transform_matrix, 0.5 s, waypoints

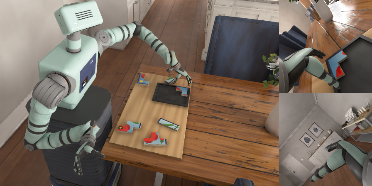R 299 -408 983, 83 -54 13, -54 -84 2, 81, tips 13 -10 103, 18 89 104, 3 90 105. L 561 398 833, 2 -5 -100, -99 -15 -1, 81, tips 13 10 103, 18 -89 104, 3 -89 105. Base. Camera 572 -854 1733, -18 76 -63, 97 25 3
right matrix: -0.103 -0.542 0.834 0.299 0.086 -0.840 -0.535 -0.408 0.991 0.016 0.133 0.983; gripper: 0.081; thumb: 0.013 -0.010 0.103; index: 0.018 0.089 0.104; middle: 0.003 0.090 0.105
left matrix: 0.151 -0.988 0.016 0.561 -0.987 -0.152 -0.052 0.398 0.054 -0.008 -0.999 0.833; gripper: 0.081; thumb: 0.013 0.010 0.103; index: 0.018 -0.089 0.104; middle: 0.003 -0.089 0.105
base: 0.000 0.000 0.000

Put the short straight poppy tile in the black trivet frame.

right matrix: -0.102 -0.542 0.834 0.299 0.084 -0.841 -0.535 -0.408 0.991 0.016 0.132 0.983
left matrix: 0.644 -0.765 0.006 0.513 -0.765 -0.644 -0.022 0.448 0.021 0.010 -1.000 0.837; thumb: 0.012 0.010 0.103; middle: 0.003 -0.088 0.106
